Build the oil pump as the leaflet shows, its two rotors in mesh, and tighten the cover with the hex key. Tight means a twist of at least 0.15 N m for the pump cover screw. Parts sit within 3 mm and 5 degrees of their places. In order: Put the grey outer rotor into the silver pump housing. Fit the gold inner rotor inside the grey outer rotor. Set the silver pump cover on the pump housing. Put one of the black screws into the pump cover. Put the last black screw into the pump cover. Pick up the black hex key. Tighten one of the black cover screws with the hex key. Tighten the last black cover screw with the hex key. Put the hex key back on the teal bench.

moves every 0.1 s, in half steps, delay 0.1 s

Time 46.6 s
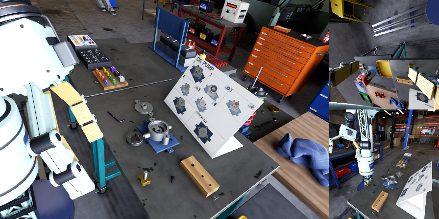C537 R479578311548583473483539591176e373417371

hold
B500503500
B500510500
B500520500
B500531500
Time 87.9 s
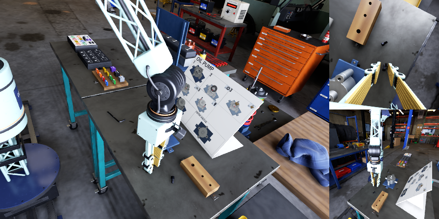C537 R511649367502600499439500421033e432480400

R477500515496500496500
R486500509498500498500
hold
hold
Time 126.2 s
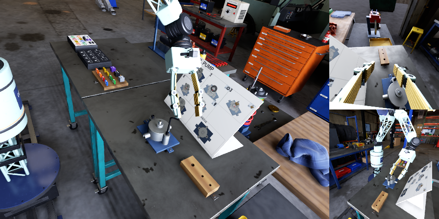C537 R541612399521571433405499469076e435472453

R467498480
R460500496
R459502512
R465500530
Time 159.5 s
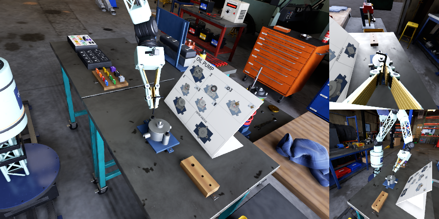C537 R507624426523572434405501469006e425463470

R474502501524480493500
R470510504530480492500
R468514504534480496500
R468516504538482498500
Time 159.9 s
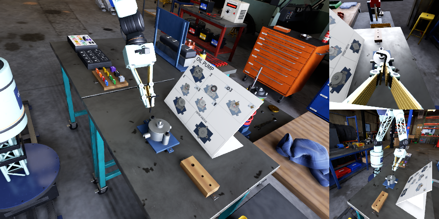C537 R501625426535580452411513456006e415453461

R468516504538486500500
R468516504538488502500
R468516504538488504500
R468516504540488504500
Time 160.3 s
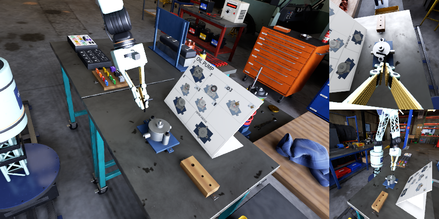C537 R495628427539589477415525453006e408448448

R466514504540490506500
R466516502538490508500
R468518504537490510500
R470518504537490512500
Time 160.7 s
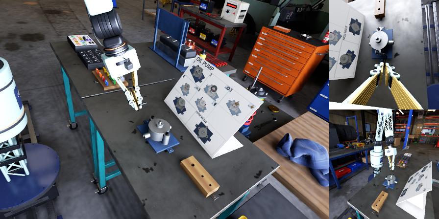C537 R489630428535593504417533455006e405446434

R462520504537490516500
R470514502535490516500
R470514502533486518500
R470516502531486520500
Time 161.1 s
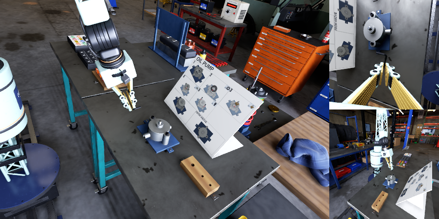C537 R481634429523593528417534456006e408451421

R470516504529484523500
R472514503527482525500
R472514501523482527500
R472514501519480527500
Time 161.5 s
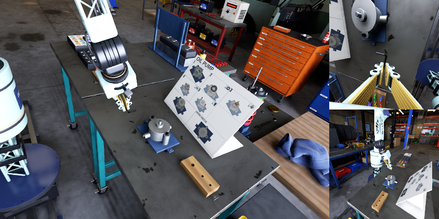C537 R475636430503588547417528452006e416460411

R474514503517480527500
R474514503513478527500
R476514501512478529500
R476512503508476530500
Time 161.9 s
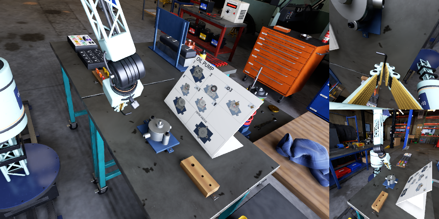C537 R469639430479581554420518442006e427471407

R476512501506476530500
R478512503503478528500
R482514501501480526500
R486518503499484520500
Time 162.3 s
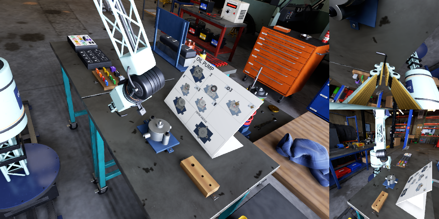C537 R464641430455573551428504431006e437483409

R492524502499490512500
R496524502
R500516500500498500500
hold
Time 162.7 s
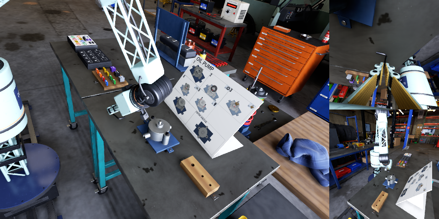C537 R463646431448571548432500427006e442489410

hold
hold
R502508500
R502514500
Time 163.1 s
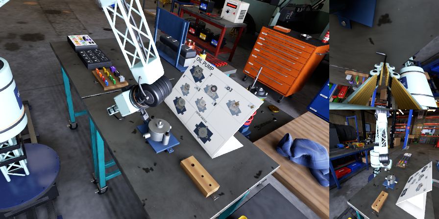C537 R463646431449571548432500427006e442489410

R502516500502500502500
R500512500
R500508500
hold
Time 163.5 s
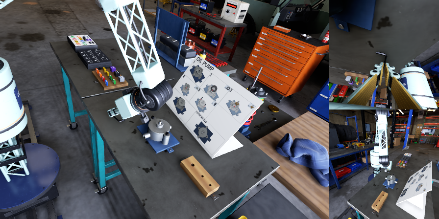C537 R464649431448570549432500427006e444492409

hold
R500500500500500500520
hold
hold
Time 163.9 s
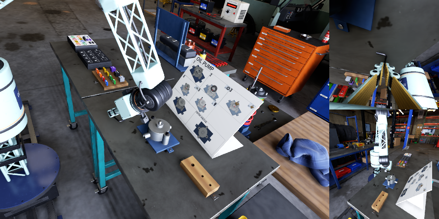C537 R464649431448570549432500427011e444492409

hold
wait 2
R500500500
R504492496
R510478491500500500510
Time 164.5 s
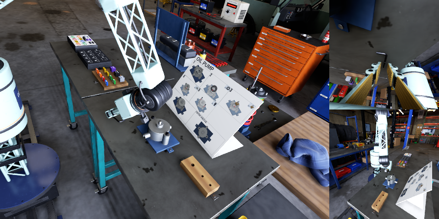C537 R464648430448570549432500427026e443492409

R517454483
R523434479500500500524
R525416477
R523406479500500500521
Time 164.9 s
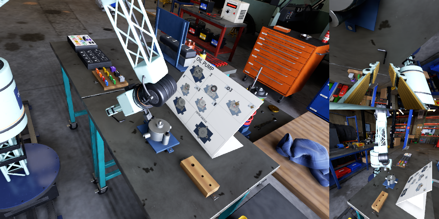C537 R467638427448571549432500427051e439485409

R521408481
R519418483502500502509
R515442487
R508464494
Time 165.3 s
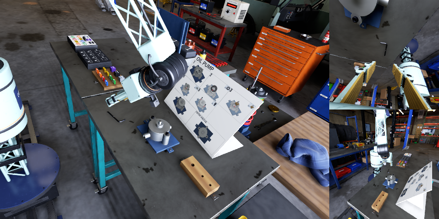C537 R472619423449571548432501427070e433478409

R504486498
R500496500
hold
R500500500
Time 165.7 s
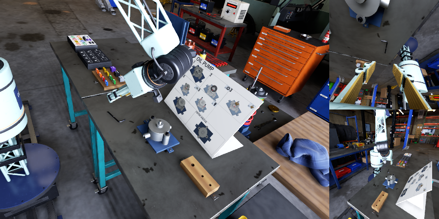C537 R473616422449571549432500427070e433478409

hold
hold
hold
hold
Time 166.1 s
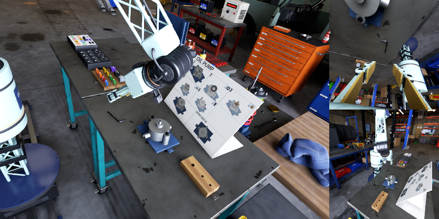C537 R473616422448570549432500427070e433478409

hold
hold
hold
hold
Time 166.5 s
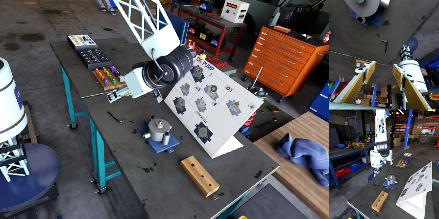C537 R473616422448570549432500427070e433478409

hold
hold
hold
hold
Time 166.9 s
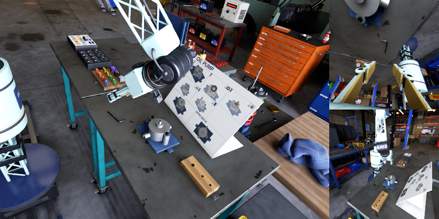C537 R473616422448570549432500427070e433478409

done
